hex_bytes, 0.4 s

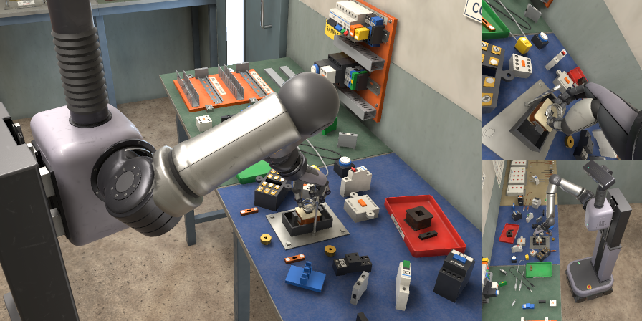R 153 721 914, -1 100 0, 95 1 32, 24, tips 13 20 104, 20 56 106, 6 57 105, -9 36 47. Base. Camera 792, 0 55 83, 100 0 0

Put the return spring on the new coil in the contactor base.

7FC7FE807800800800E32800800800800800800800800800800800800800800800
